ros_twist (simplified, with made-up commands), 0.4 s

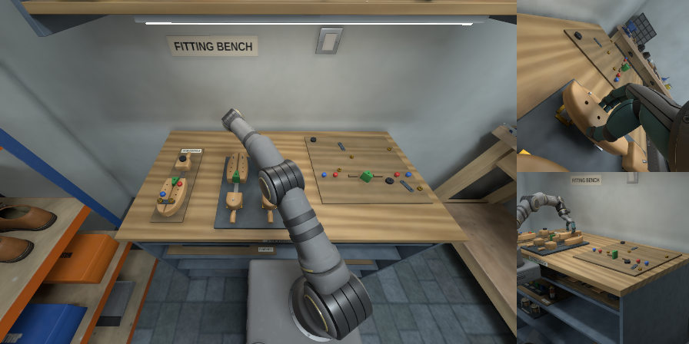R 554 137 87, -3 -1 -100, -1 -100 1, 38, tips 13 13 104, 17 64 105, 3 64 105. Base. Head 0 49. Camera 18 160 623, 65 0 -76, 0 -100 0

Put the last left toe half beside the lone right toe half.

twist: {linear: {x: 0.001, y: 0.000, z: -0.022}, angular: {x: 0.00, y: 0.00, z: 0.00}}
gripper: {position: 0.023}
thumb: {thumb_x: 0.000, thumb_y: 0.000, thumb_z: 0.000}
index: {index_x: 0.000, index_y: 0.000, index_z: 0.000}
middle: {middle_x: 0.000, middle_y: 0.000, middle_z: 0.000}
cmd_vel: {linear: {x: 0.000, y: 0.000}, angular: {z: 0.000}}
head: {pan: 0.00, tilt: 0.00}
